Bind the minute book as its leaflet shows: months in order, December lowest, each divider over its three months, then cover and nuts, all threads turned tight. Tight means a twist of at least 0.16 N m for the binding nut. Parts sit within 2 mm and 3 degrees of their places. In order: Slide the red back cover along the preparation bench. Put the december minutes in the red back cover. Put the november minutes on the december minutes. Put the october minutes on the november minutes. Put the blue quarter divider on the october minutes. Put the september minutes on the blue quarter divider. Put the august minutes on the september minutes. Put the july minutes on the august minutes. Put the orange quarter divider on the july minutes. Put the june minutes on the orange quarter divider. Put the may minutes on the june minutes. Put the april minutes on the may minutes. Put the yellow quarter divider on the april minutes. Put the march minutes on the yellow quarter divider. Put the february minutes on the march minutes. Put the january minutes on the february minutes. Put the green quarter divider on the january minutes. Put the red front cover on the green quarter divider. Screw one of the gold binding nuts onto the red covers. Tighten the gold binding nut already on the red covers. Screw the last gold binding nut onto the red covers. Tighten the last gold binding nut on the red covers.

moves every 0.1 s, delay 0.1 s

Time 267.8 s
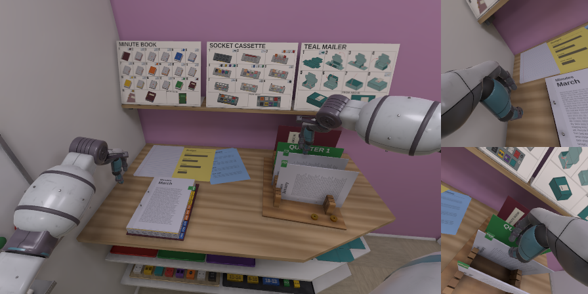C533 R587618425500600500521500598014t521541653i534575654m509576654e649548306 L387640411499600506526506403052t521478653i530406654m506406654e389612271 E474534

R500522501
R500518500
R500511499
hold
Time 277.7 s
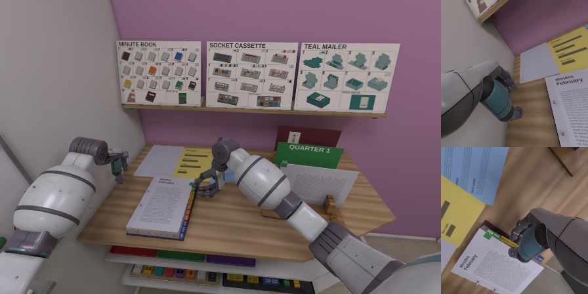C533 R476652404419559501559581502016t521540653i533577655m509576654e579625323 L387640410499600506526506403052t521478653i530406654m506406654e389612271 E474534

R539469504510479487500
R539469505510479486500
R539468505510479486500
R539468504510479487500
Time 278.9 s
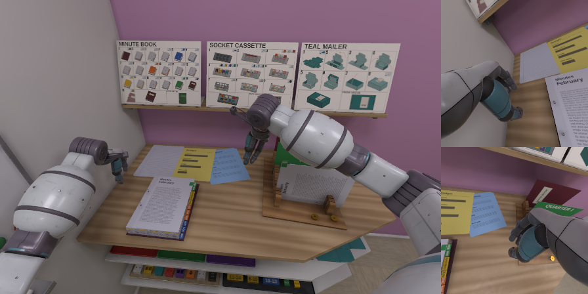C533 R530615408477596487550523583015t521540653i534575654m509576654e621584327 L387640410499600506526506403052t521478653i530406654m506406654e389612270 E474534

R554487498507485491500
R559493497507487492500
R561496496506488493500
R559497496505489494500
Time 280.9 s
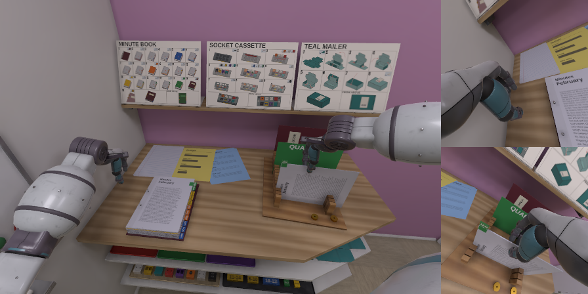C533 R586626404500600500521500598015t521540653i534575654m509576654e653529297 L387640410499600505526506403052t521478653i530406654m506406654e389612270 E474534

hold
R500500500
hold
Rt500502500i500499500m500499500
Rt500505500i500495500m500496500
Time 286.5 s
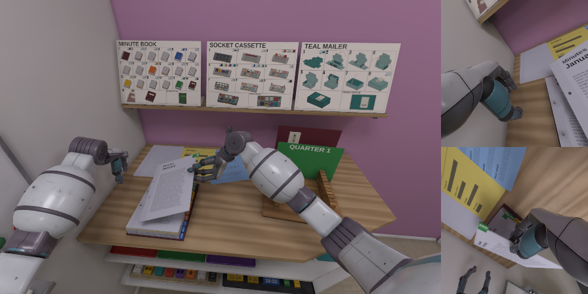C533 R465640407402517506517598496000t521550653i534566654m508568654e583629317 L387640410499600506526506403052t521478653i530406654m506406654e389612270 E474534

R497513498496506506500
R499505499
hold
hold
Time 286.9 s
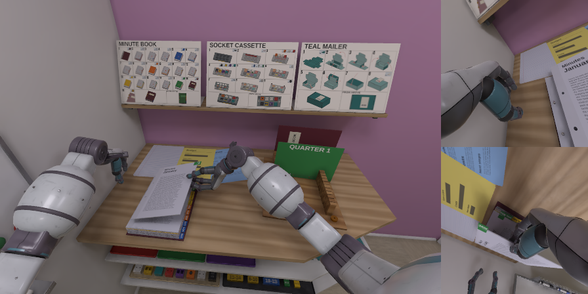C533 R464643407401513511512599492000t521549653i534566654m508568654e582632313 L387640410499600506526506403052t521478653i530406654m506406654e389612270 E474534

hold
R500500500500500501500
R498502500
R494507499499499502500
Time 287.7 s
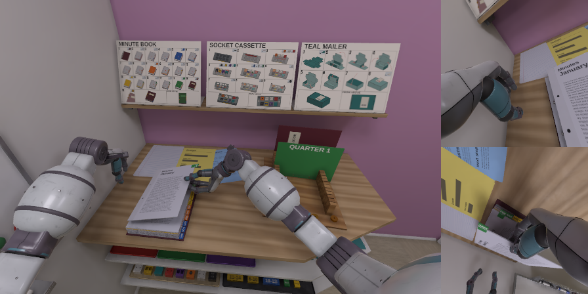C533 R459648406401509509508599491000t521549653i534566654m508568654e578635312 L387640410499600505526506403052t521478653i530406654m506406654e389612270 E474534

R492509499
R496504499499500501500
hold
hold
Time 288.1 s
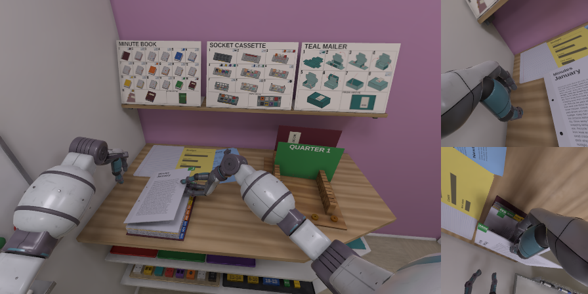C533 R457650406401507509506599490000t521549653i534566654m508568654e576636312 L387640410499600506526506403052t521478653i530406654m506406654e389612270 E474534

hold
R501502500501500500500
R502505500501501499500
R501505500
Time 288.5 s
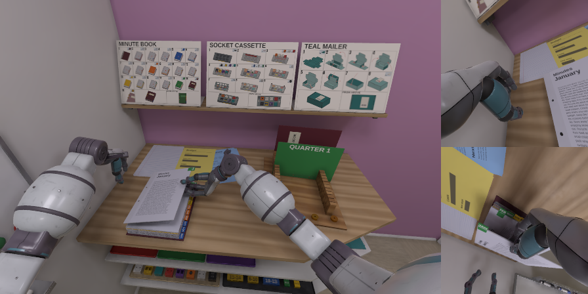C533 R458652406401508510507599491000t521549653i534566654m508568654e576636311 L387640410499600506526506403052t521478653i530406654m506406654e389612270 E474534

R501504500
R500505500
R500508500500500500500
R500507499500500499500
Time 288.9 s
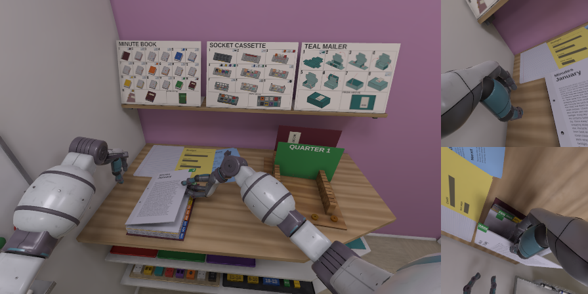C533 R458654406401508510508599491000t521549653i534566654m508568654e576637311 L387640410499600506526506403052t521478653i530406654m506406654e389612270 E474534

R500506499
R500503499500500499500
hold
hold
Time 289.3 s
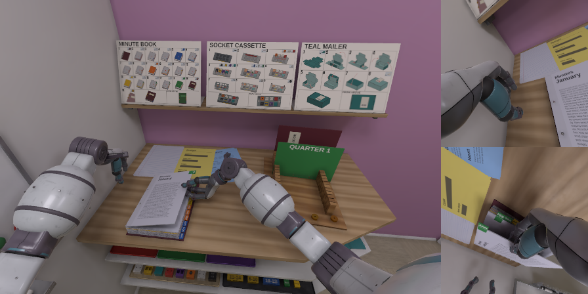C533 R458656406401510510509599491000t521549653i534566654m508568654e576637310 L387640410499600505526506403052t521478653i530406654m506406654e389612270 E474534

hold
R501499500499500495500t502520492i498490496m500490495
R502499500499500490500t500507498i499497499m500497499
R502499500499500486500t500499500i500501500m499500500
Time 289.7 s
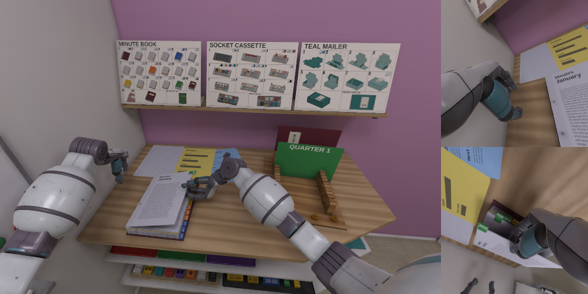C533 R458656405402515510514599491000t521549653i534566654m509568654e576635313 L387640410499600505526506403052t521478653i530406654m506406654e389612270 E474534

R503502499498500484500m499501500
R505502500498500482500t500499500i500501500
R506502500498500482500i500501500m500501500
R509500499498499485500t500498500i500503500m500503500
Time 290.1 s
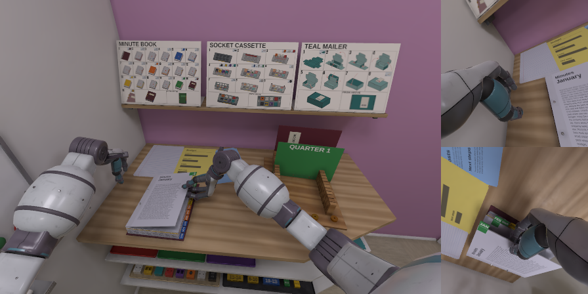C533 R460658405408538510537592489002t520547653i534568655m508570655e574629320 L387640410499600505526506403052t521478653i530406654m506406654e389612270 E474534

R514498498499498488500t501493499i500507499m500506499
R523492499502495490500t501494500i500507500m501506499e515485509
R530486501505492491500i499506500m501504500e522482509
R536479507507487490500i500502501m501500501e525476513
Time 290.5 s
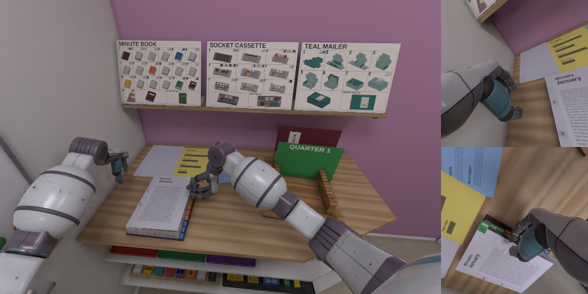C533 R469655405416554506554584494015t521541653i534576654m509577654e580623325 L387640411499600506526506403052t521478653i530406654m506406654e389612271 E474534

R539476512508483488500i500499500e524471516
R541470520510481486500
R542469523511480485500i500499500
R543470524511479485500
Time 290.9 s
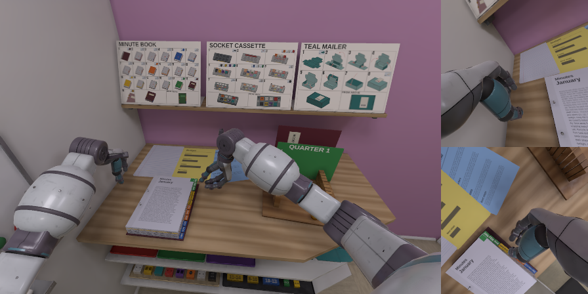C533 R485646411426567495565574517014t521541653i534575654m509575655e589610332 L387640411499600506526506403052t521478653i530406654m506406654e389612271 E474534

R543470524511479485500
R543468525512480485500
R543469524512480485500
R542470523511480485500e524467506
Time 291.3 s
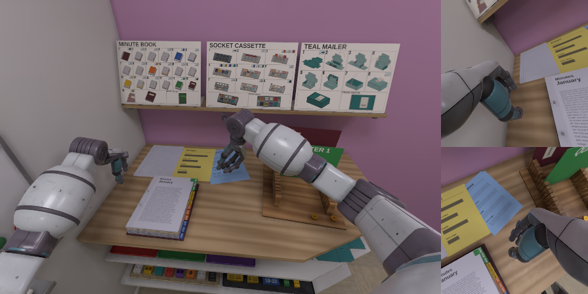C533 R506633422448584487569550553014t521541653i534575655m509575655e598596337 L387640411499600506526506403052t521478653i530406654m506406654e389612271 E474534

R542470523511480486500
R542469523512480486500
R543470522512480486500
R544472521511481486500
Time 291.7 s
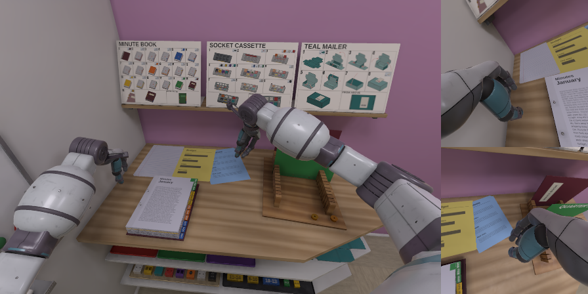C533 R525620432471595490557526578014t521541653i534575655m509575655e608584337 L387640410499600506526506403052t521478653i530406654m506406654e389612270 E474534

R547477519510483487500
R551482518510485489500e533476485
R556488516508486491500
R560492514507488492500
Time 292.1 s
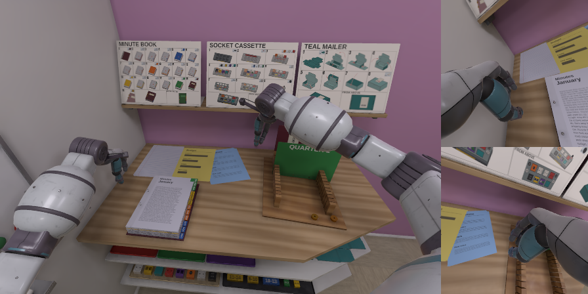C533 R544613439487599497541508591014t521541653i534575655m509575655e621574332 L387640410499600506526506403052t521478653i530406654m506406654e389612270 E474534

R562496513506490493500
R563498512506491494500
R561499511506492494500
R557502507505494495500
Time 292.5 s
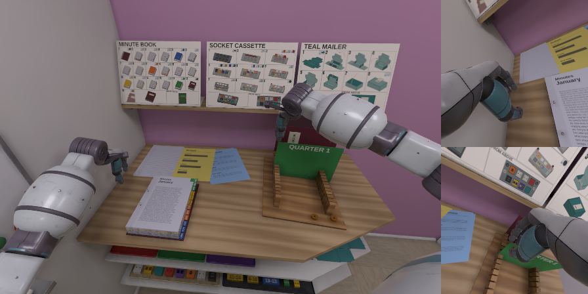C533 R571611445498600504527497596014t521541653i534575655m509575655e634566322 L387640411499600506526506403052t521478653i530406654m506406654e389612270 E474534

R551505503503495497500
R541507499502497499500
R530507497
R515506497
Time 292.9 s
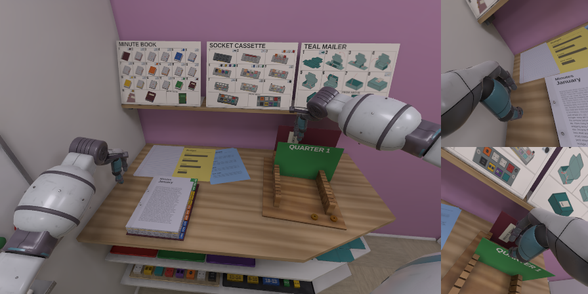C533 R591613446502600508521492597014t521541653i534575655m509575655e642559314 L387640411499600506526506403052t521478653i530406654m506406654e389612271 E474534

hold
R500500500500500499500
hold
R500501500
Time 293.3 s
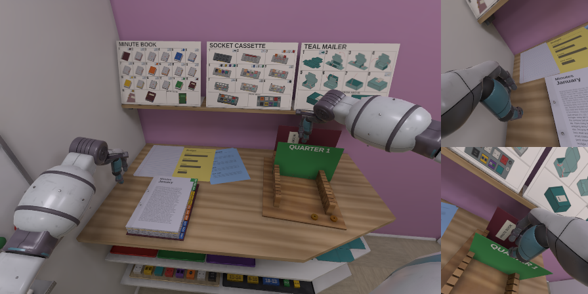C533 R593614446502600509521491597014t521541653i534575655m509575655e643558313 L387640411499600505526506403052t521478653i530406654m506406654e389612271 E474534

R500507500
R499513501
R499518501500499500500e499501501
R499522501
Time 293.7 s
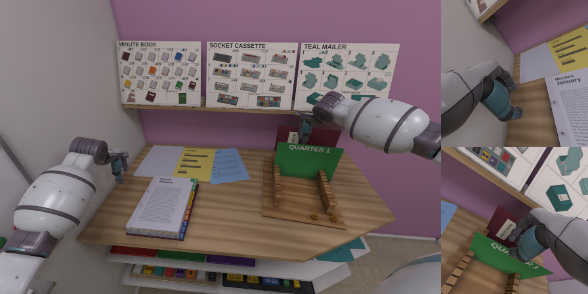C533 R593618446502600508521491597014t521541653i534575655m509575655e642559314 L387640411499600506526506403052t521478653i530406654m506406654e389612271 E474534

R500521500
R500520499
R500511500
hold
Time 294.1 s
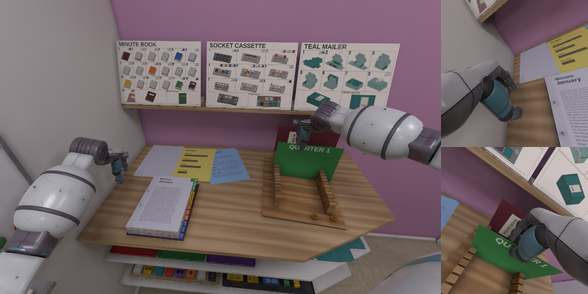C533 R593626446502600508520491598014t521541653i534575655m509575655e641561314 L387640411499600505526506403052t521478653i530406654m506406654e389612271 E474534

hold
hold
Rt500501500i500498500m500498500
Rt500505500i500495500m500494500
Ri500495500
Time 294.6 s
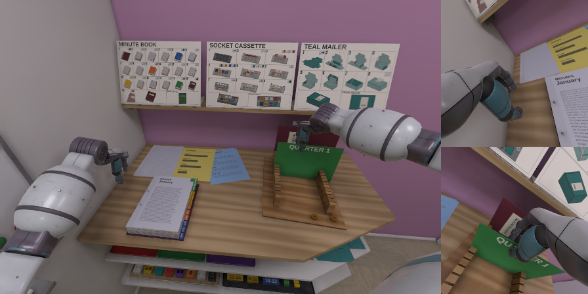C533 R593626446502600509520491598011t521542653i534573655m509573655e641561314 L387640411499600506526506403052t521478653i530406654m506406654e389612271 E474534

Rt500505500i500494500m500494500
Rt500504500i500494500m500494500
Rt500504500i500494500
Rt500504500
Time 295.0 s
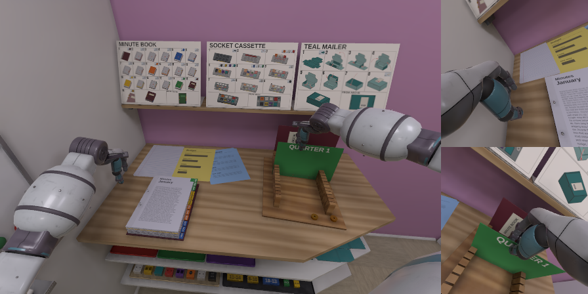C533 R593626446502600509520491598000t521546654i534567655m509567655e641561314 L387640411499600506526506403052t521478653i530406654m506406654e389612271 E474534

Rt501508497i499496498m499496497
Rt502517493i498493496m499492495
Rt503524490i497489495m498488494
hold
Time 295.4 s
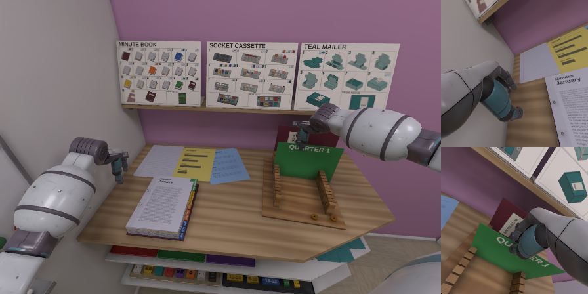C533 R593626446502600509520491598000t521549653i534565654m508565655e641561314 L387640411499600506526506403052t521478653i530406654m506406654e389612271 E474534

Rm499489494
hold
R499498500m499489494
R493494502
R484490504
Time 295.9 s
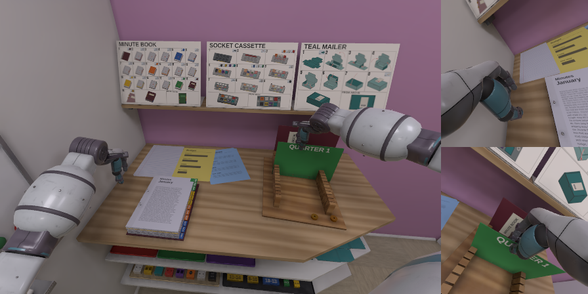C533 R592625446502600509520491598000t521549653i534565654m509565654e641561315 L387640411499600506526506403052t521478653i530406654m506406654e389612271 E474534

R470488506
R457488509
R446489511
R441490513
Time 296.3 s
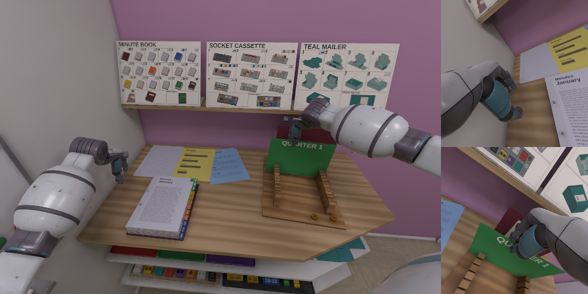C533 R575621450502600509520491598000t521549653i534565654m509565654e633569322 L387640411499600505526506403052t521478653i530406654m506406654e389612271 E474534

R439491513
R439491513e460518530
R439491512e458514530
R439491512e455513529
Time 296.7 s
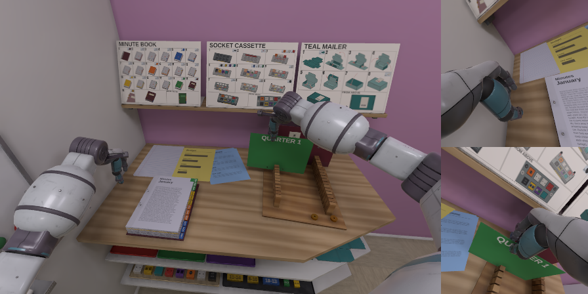C533 R550617455502600508520492598000t521549653i534565654m509565654e616577334 L387640410499600505526506403052t521478653i530406654m506406654e389612270 E474534

R438491512e452511527
R439491513e451508526
R439492512e450506524
R440492510500501500500e449504522
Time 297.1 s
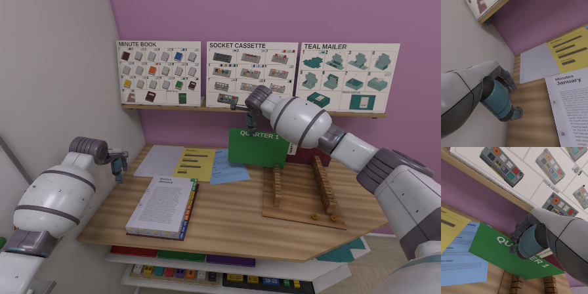C533 R524614460502600508520492598000t521549653i534565654m509565654e595580346 L387640410499600505526506403052t521478653i530406654m506406654e389612270 E474534

R442486505499503503500e451500519
R446483499497505505500e455497516
R453484489494508508500e463498513
R461485482491511511500e471500509
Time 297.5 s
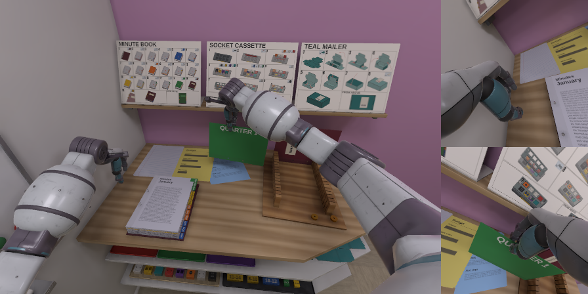C533 R503609461497600504526496597000t521549653i534565654m509565654e576580353 L387640411499600505526506403052t521478653i530406654m506406654e389612271 E474534

R472487478489513514500e480502504
R479490477488514516500e486505501
R485497476487515517500e491509498
R489503476486516516500e495513497
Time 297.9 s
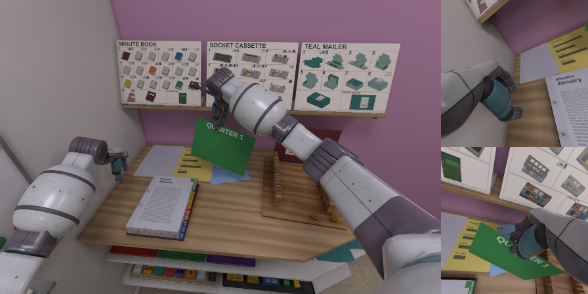C533 R490603451475597492542518589000t521549653i534565654m509565654e570583353 L387640411499600506526506403052t521478653i530406654m506406654e389612271 E474534

R490502477486516516500
R489502477486515517500
R489503476486515517500
R489504476486515517500
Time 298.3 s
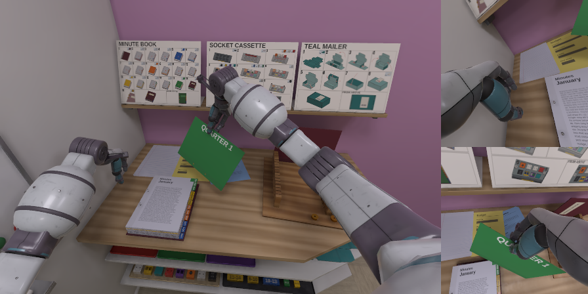C533 R484604440450585483553546571000t521549653i534565654m509565654e569590350 L387640410499600505526506403052t521478653i530406654m506406654e389612270 E474534

R489510475487515517500
R489517475487515517500
R489526475486515517500
R489532475486515517500
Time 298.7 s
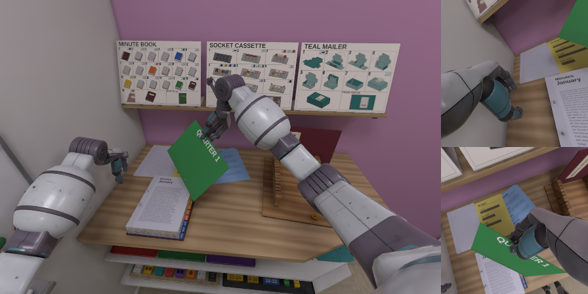C533 R478608430427567483553570549000t521549653i534565654m509565654e569603343 L387640410499600505526506403052t521478653i530406654m506406654e389612270 E474534

R488538475486515517500e504541471
R487540475487515517500
R487540474487515517500
R487541473487515517500
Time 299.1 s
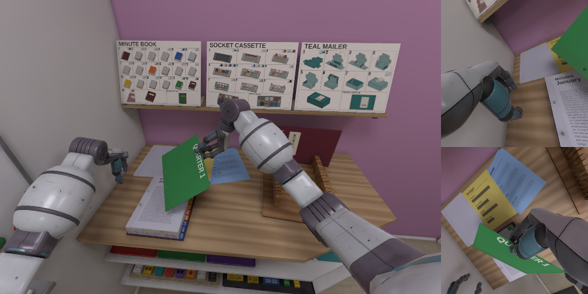C533 R472623420411544491541588522000t521548653i534565654m509565654e570621329 L387640410499600506526506403052t521478653i530406654m506406654e389612270 E474534

R487539474487515517500
R488537475488514516500
R489532479489512513500t502523491
R492525484492509510500
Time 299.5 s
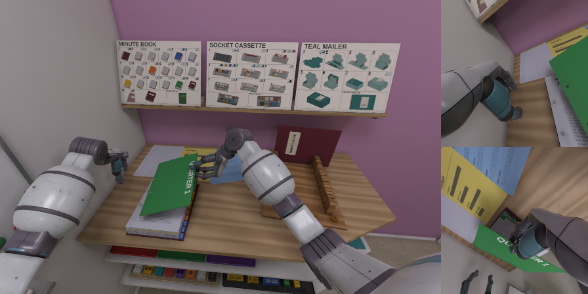C533 R466640408402520506520598496000t521548653i534565654m509565654e568637312 L387640410499600506526506403052t521478653i530406654m506406654e389612270 E474534

R495514491496505506500
R499506496498502503500
R500500500
hold
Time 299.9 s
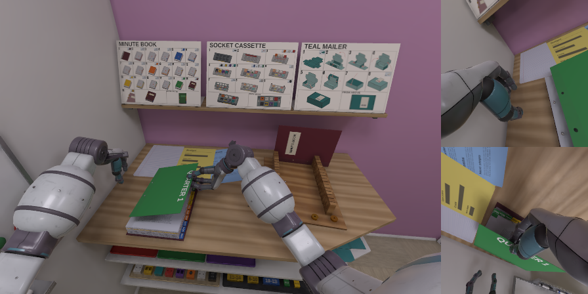C533 R465643406402515511514599491000t521548653i534565654m509565654e567641307 L387640410499600506526506403052t521478653i530406654m506406654e389612270 E474534

hold
hold
R495504500501500500500
R491509500502499500500
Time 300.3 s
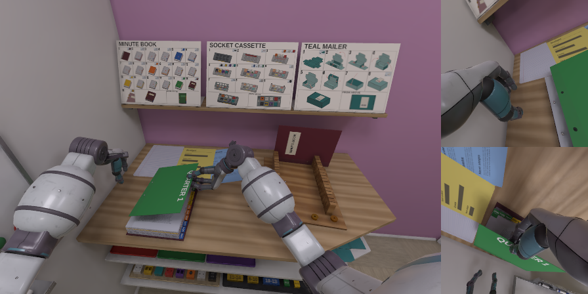C533 R464644407402515511514599492000t521548653i534565654m509565654e567641307 L387640410499600506526506403052t521478653i530406654m506406654e389612270 E474534

R487513499502499500500
R486513499502499499500
R487512499
R490510499502500500500
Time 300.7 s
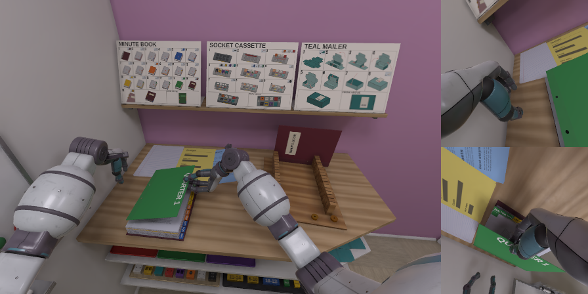C533 R459649406402516509515599495000t521548653i534565654m509565654e564642307 L387640410499600505526506403052t521478653i530406654m506406654e389612270 E474534

R494507499
hold
hold
R501501500
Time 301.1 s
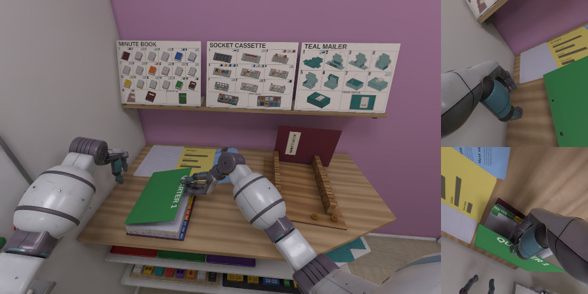C533 R457651406402515510515599496000t521548653i534565654m509565654e563643306 L387640410499600506526506403052t521478653i530406654m506406654e389612270 E474534

R501503500
R501504500
R501504501499500501500
R501506500
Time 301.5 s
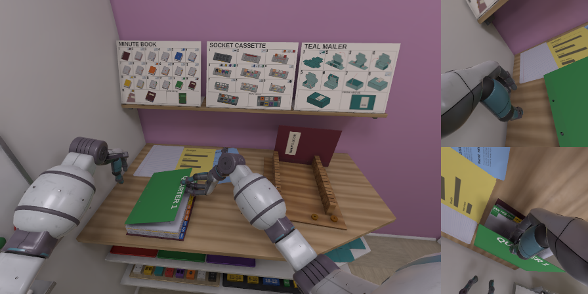C533 R457652406402515510515599496000t521548653i534565654m509565654e563643305 L387640410499600506526506403052t521478653i530406654m506406654e389612270 E474534

R501508500
R501508500
R501507500
R500504500500501500500
